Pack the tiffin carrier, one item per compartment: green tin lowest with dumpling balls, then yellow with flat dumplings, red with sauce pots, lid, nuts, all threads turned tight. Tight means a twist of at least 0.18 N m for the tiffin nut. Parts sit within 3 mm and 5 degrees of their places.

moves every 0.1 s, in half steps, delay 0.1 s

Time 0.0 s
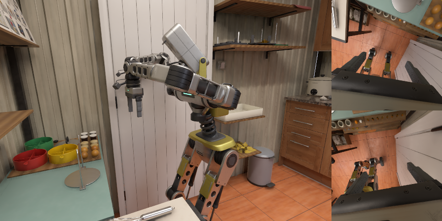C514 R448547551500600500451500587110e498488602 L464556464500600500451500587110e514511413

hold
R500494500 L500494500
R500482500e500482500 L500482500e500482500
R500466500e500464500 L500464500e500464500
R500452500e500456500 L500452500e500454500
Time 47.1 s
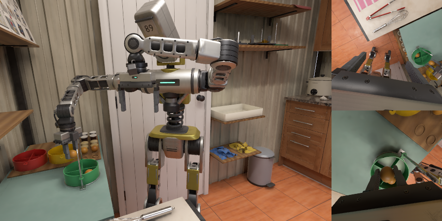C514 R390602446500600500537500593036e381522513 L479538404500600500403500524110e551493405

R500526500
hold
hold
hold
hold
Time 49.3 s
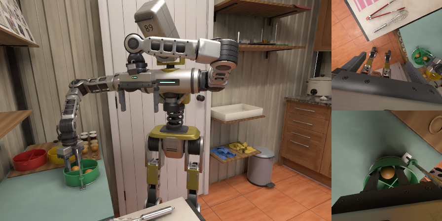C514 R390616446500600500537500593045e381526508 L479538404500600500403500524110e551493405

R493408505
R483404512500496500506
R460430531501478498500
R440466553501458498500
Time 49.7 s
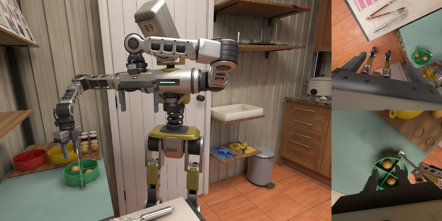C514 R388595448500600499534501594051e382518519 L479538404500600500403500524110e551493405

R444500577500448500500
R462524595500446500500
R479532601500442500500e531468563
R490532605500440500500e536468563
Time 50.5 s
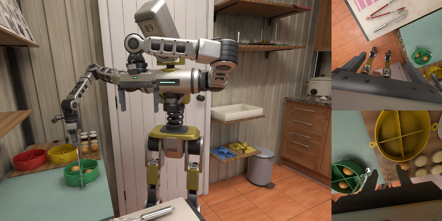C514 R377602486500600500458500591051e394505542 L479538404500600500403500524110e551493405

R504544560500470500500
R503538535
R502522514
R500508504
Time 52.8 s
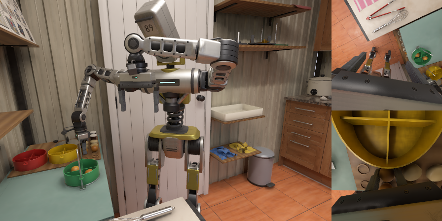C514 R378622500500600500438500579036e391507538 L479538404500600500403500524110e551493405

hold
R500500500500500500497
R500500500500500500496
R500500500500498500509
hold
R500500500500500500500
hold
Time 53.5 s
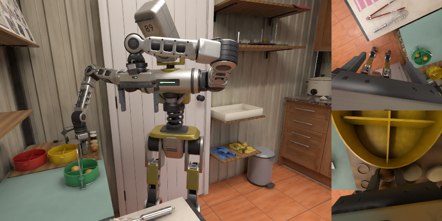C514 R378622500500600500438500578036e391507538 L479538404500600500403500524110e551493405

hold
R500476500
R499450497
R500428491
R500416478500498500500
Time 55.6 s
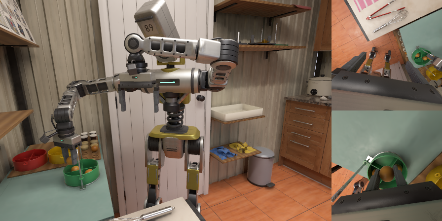C514 R396603432500600501407500537036e380529500 L479538403500600500403500524110e551493405

R504524497
hold
hold
hold
hold
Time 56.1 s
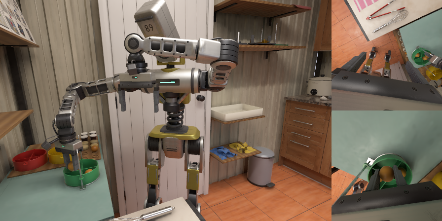C514 R397607431500600500407500537036e381531498 L479538404500600500403500524110e551493405

R498516499
R498532499
R500540500
R502540501
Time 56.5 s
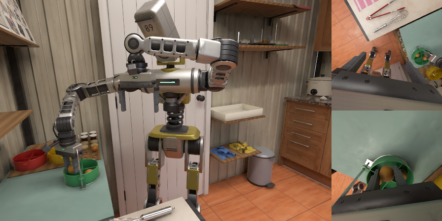C514 R397612431500600500407500537036e381532497 L479538404500600500403500524110e551493405

R502538501497500501500e502508492
R500534500e501504494
R498526499
R500518500
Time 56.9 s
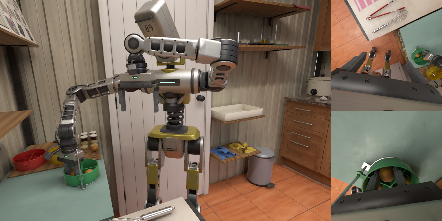C514 R397620431500600499407500538036e382535495 L479538404500600500403500524110e551493405

hold
R500502500500500500509
hold
hold
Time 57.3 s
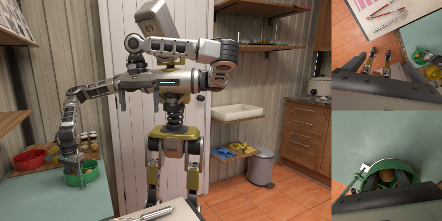C514 R397621431500600499407500537045e382535495 L479538404500600500403500524110e551493405

hold
R500474500
R500448500
R500430500
R500422500
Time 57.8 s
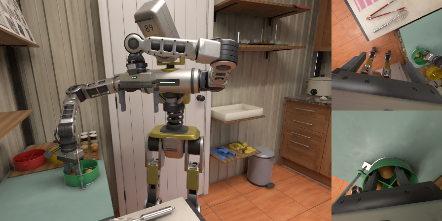C514 R397614431500600499407500537045e381532497 L479538404500600500403500524110e551493405

R500408500
R499396502
R498392513
R499398529500500500506
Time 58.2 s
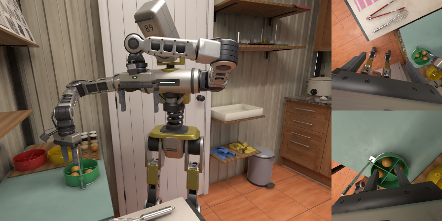C514 R397596431500600499407500537045e380528500 L479538404500600500403500524110e551493405

R497414555
R496434581
R494464598
R494488606503500499500e531460605
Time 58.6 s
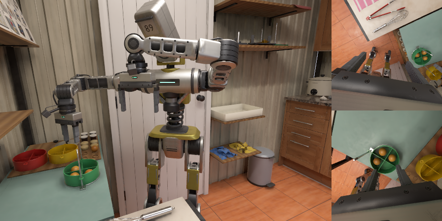C514 R396576445499600498407500537051e382517519 L479538404500600500403500524110e551493405

R495510609e542460604
R496524607e553462605
R495540605e558460594
R496550598
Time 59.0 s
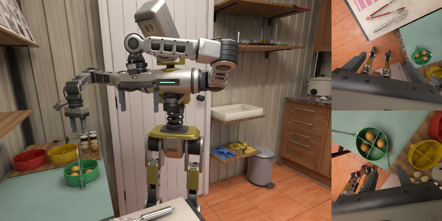C514 R395578465500600499407500537051e390511537 L479538404500600500403500524110e551493405

R495560591
R495570587
R495574582
R497576579e523494521
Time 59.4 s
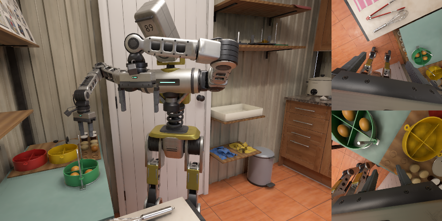C514 R394591485500600499407500537051e401503550 L479538404500600500403500524110e551493405

R496574576
R496570572
R497554556
R499536538
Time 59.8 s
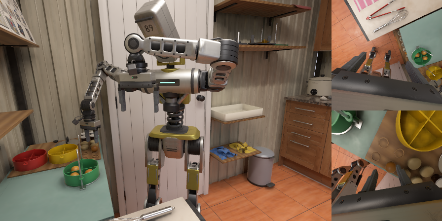C514 R392607502500600499407500537051e404502553 L479538404500600500403500524110e551493405

R500518518
hold
hold
hold
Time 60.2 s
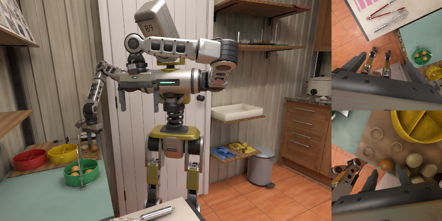C514 R392612507500600499407500537051e404502552 L479538404500600500403500524110e551493405

hold
R500514500
R500526500
R498532499503500499500
R500532500
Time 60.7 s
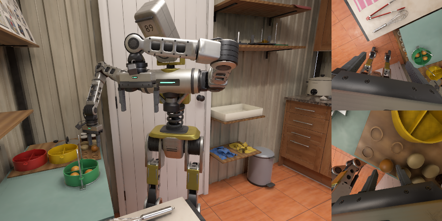C514 R392615507500600499407500537051e402504551 L479538404500600500403500524110e551493405

R500528500500498500500e487520491
R500524500e490518493
R500514500e494510495
hold
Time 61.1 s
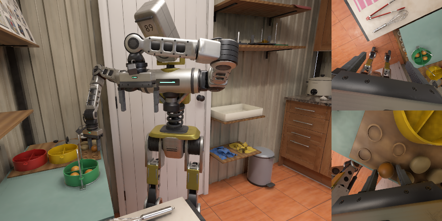C514 R392621507500600500407500537051e398508548 L479538404500600500403500524110e551493405

hold
R500500500500500500485
hold
hold
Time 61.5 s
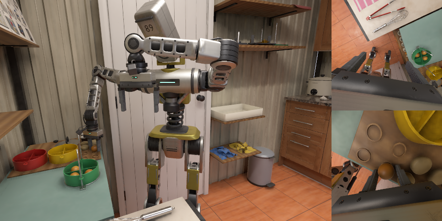C514 R392622507500600500407500537039e398508548 L479538404500600500403500524110e551493405

hold
hold
hold
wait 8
R509484491
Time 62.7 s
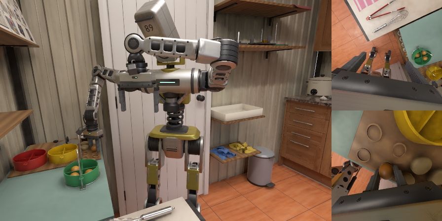C514 R392622507500600500407500537036e398508548 L479538404500600500403500524110e551493405

R522466478
R541462458
R557466439e493514496
R566472430e479526483
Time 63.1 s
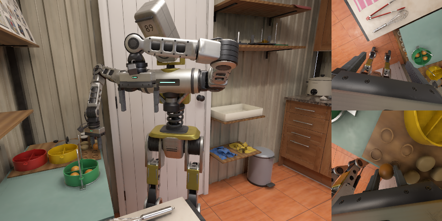C514 R399615501500600500407500537036e399507549 L479538404500600500403500524110e551493405

R569474429e468532466
R566474426e459538448
R560476420
R547474414
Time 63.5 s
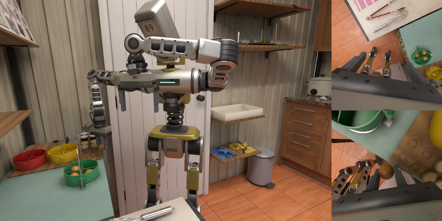C514 R413610485500600500407500537036e393514542 L479538404500600500403500524110e551493405

R532472409
R501474409
R468480412
R446490424
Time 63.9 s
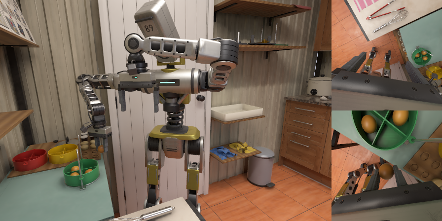C514 R417604465500600500407500537036e383520524 L479538403500600500403500524110e551493405

R440502437498502499500
R454518457
R474528476
R488520492
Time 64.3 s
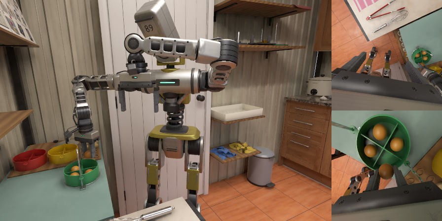C514 R407606453501600500407500538036e381522515 L479538404500600500403500524110e551493405

hold
hold
hold
hold
R500516500
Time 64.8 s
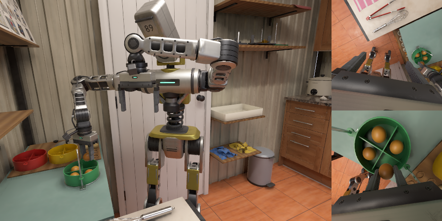C514 R406607453500600500407500537036e381522513 L479538404500600500403500524110e551493405

R500532500
R500540500
R503540499
R500538500
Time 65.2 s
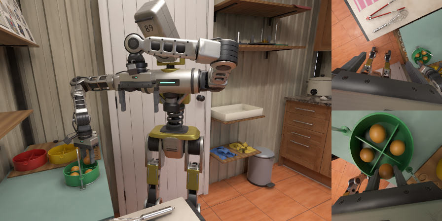C514 R406613453500600500407500538036e381523511 L479538404500600500403500524110e551493405

R500534500
R500526500
R500516500
R500508500
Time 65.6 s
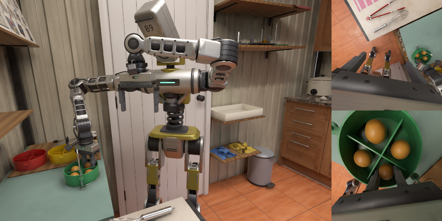C514 R406620453500600500407500537036e380525507 L479538404500600500403500524110e551493405

R500502500500498500508
hold
hold
hold
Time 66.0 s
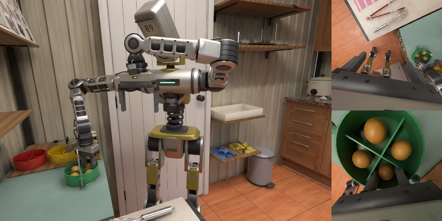C514 R406621453500600500407500537044e380525506 L479538404500600500403500524110e551493405

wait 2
R500476500
R500450500
R500434500
R500426500
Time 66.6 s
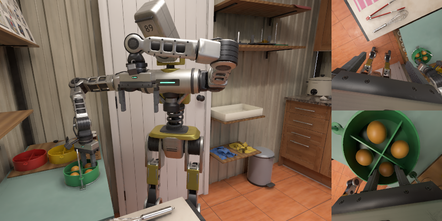C514 R406614453500600500407500537044e381523511 L479538404500600500403500524110e551493405

R500412500
R500400500
R500394500
R499392502
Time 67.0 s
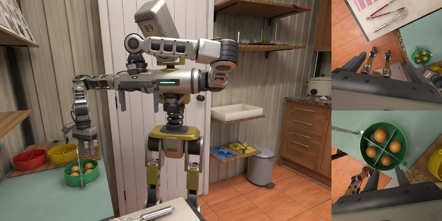C514 R406597453500600499407500537044e382521517 L479538404500600500403500524110e551493405

R492394507500502500500e507502526 Le500498500
R480402517500508500486
R458432535501516498500
R435470555503526499500
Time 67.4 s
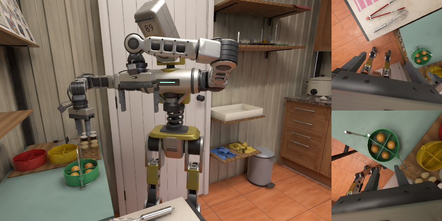C514 R403573455500600499408501540030e385521527 L479538404500600500403500524110e551493405

R425508561502532501500
R424536563502536501500e536512563
R426552559500538500500
R429560557500538500500
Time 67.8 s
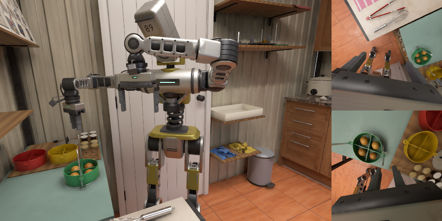C514 R389574467500600500419500558030e390522539 L479538404500600500403500524110e551493405

R431564557502536501500
R434564557501534503500
R434564557499534502500e517508520
R436566553500536500500e510512512
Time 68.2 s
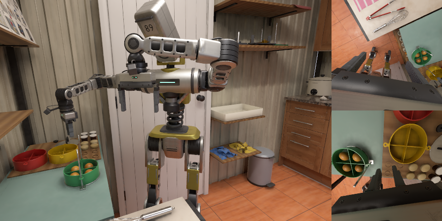C514 R373588479500600500438500578030e396522546 L479538404500600500403500524110e551493405

R440570548500534500500
R448570541499528502500
R465560530501516503500
R480546517
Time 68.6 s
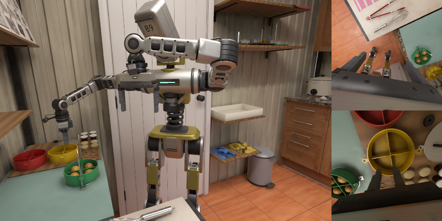C514 R360603489501600500459501591030e396524547 L479538404500600500403500524110e551493405

R493524505
hold
R500500500
hold
